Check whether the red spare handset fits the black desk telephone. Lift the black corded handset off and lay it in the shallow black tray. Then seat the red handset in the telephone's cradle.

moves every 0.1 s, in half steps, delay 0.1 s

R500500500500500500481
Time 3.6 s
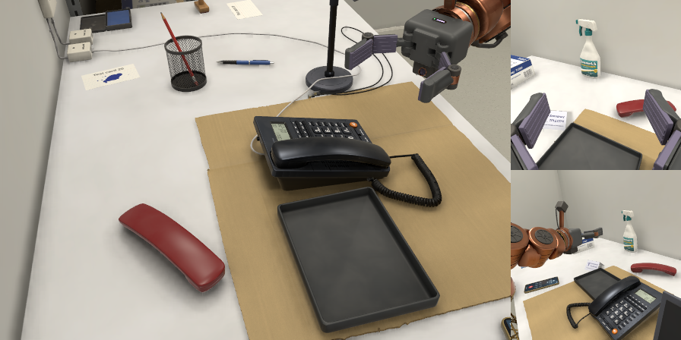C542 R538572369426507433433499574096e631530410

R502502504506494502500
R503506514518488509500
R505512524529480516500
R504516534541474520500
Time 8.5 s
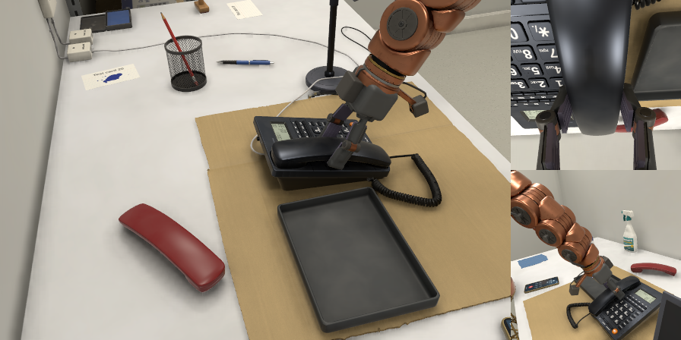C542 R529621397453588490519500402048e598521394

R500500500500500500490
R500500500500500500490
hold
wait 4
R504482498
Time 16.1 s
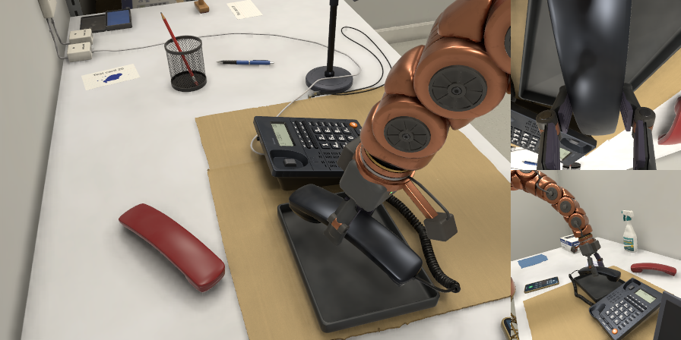C542 R530620355482596521425500434047e579518318

hold
hold
R502514500
R504530500500502500500
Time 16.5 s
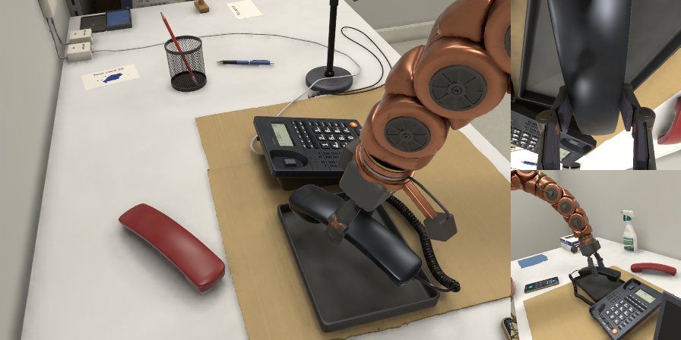C542 R530621355481596521425500434047e578518319

R502534500
R500526500
R500520500e494516496
R500516500
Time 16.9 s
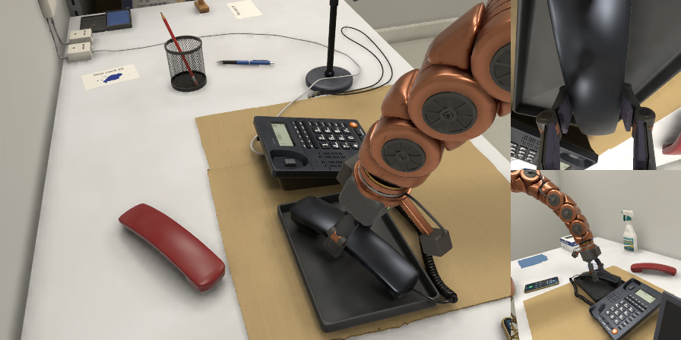C542 R530627355482596521424500435047e576522319

R500510500
hold
hold
R500502500500500500529
hold
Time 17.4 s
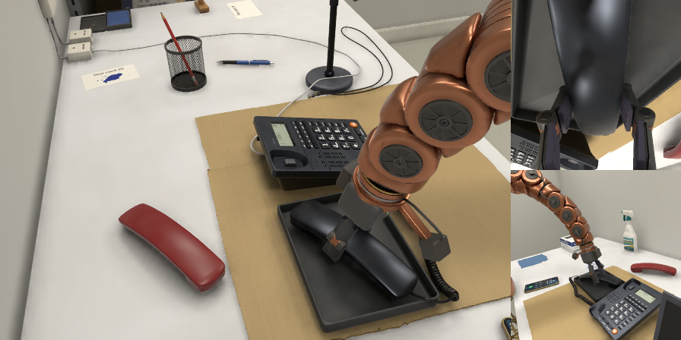C542 R530628355482596521424500435047e575523319

hold
hold
hold
hold
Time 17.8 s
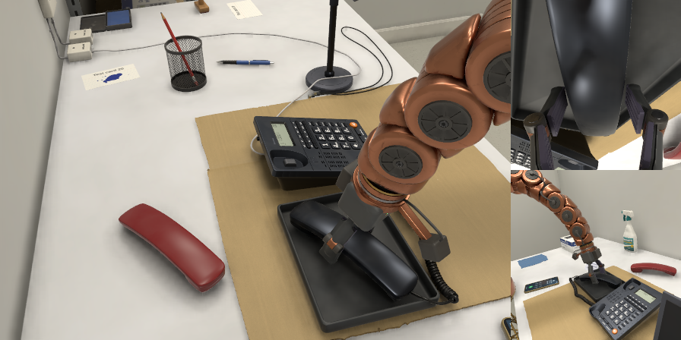C542 R530628355482596521424500435072e575524319

hold
hold
R498478498
R492454498
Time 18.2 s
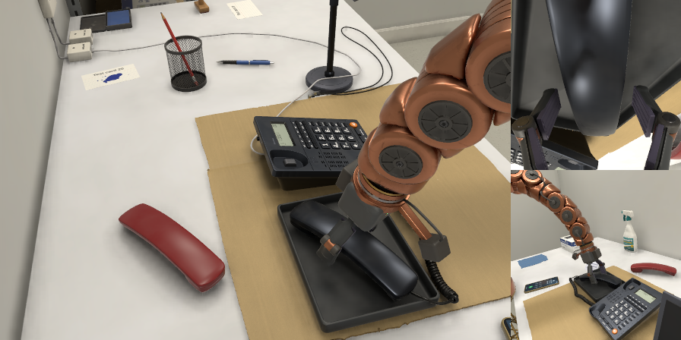C542 R530627355482596521424500435077e576523318

R472436496502498502500
R450432495502496502500
R430446490502496502500
R413468487502494502500
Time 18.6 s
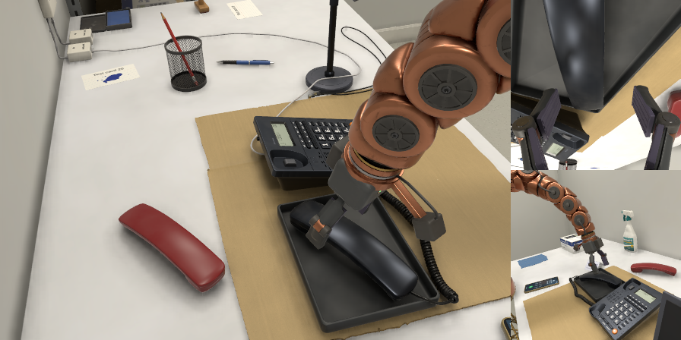C542 R522614353480596522426500433077e577518317

R403492487502494502500
R399506486502492504500e444528541
R402518489502492506500
R406524491502494506500
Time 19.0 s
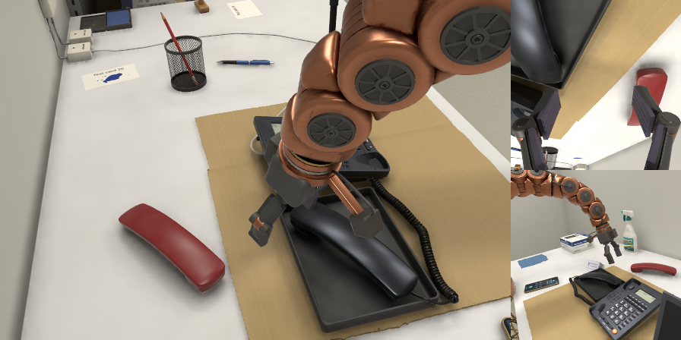C542 R502613350478595523429501430077e565525325

R412528493502494504500e443554547
R416532493500494504500e438546539
R428532496e445540525
R450530499500498504500
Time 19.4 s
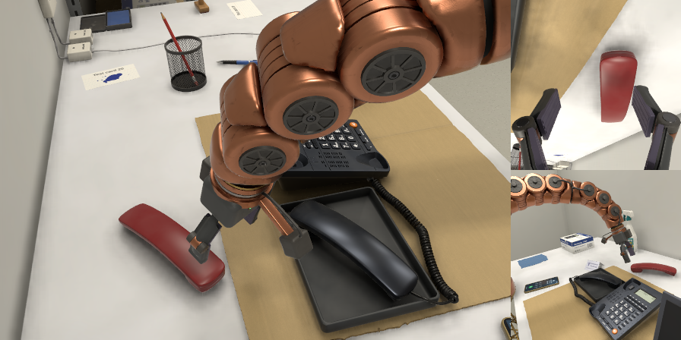C542 R484619349476594524431501428077e552536333

R472518500
R490508501
hold
hold
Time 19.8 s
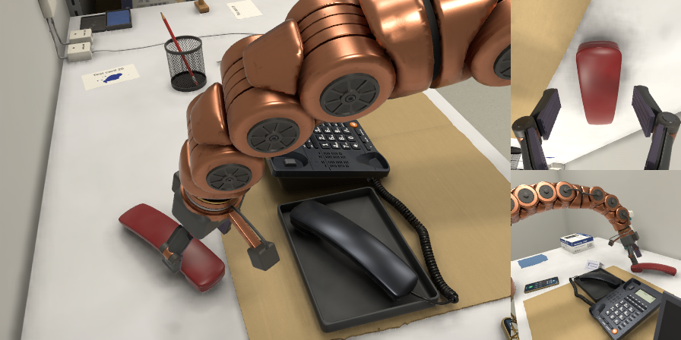C542 R478622349474594524432500427077e550539335

hold
hold
R481500513
R462500530
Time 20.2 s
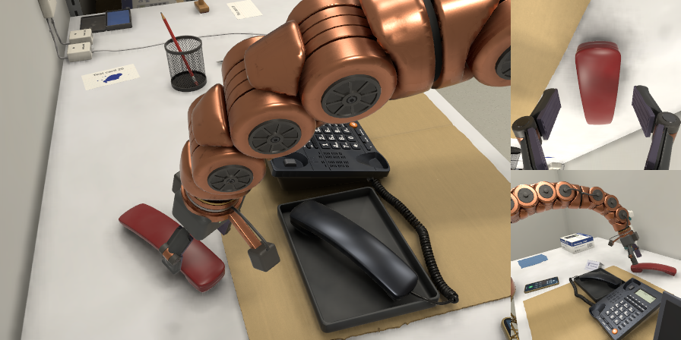C542 R476621351474594524432500427077e549540336

R448506543500502500500e458542538
R445512549500504500500e452542527
R458528540e461546520
R474534527
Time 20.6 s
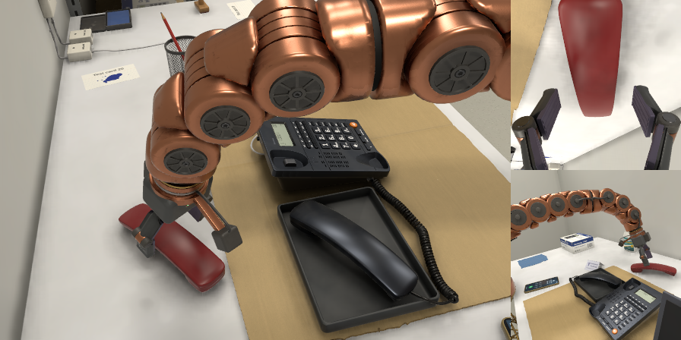C542 R467624359475594524430500428077e540550343

R487534511
R492524506
R496514502
hold
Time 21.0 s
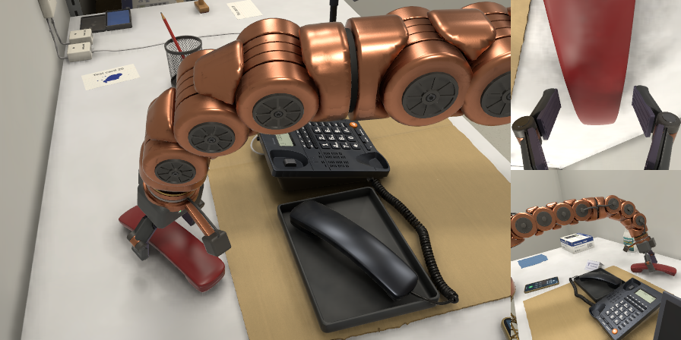C542 R465630361475594524430500428077e538556344

hold
hold
R500500500500500500460
R500500500500500500460
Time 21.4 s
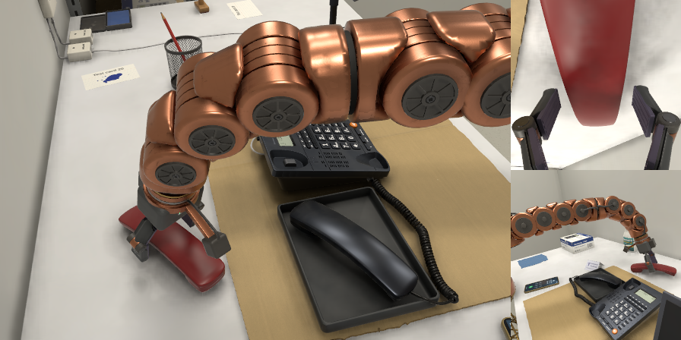C542 R464630361475594524430500428073e538556344

R500500500500500500460
R500500500500500500460
R500500500500500500460
R502500500500500500460
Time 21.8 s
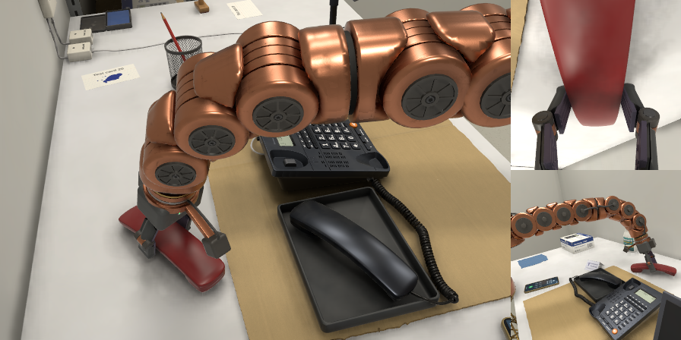C542 R464630361475594524430500428048e538556344

R502500500500500500490
R500500500500500500490
R500500500500500500490
R500500500
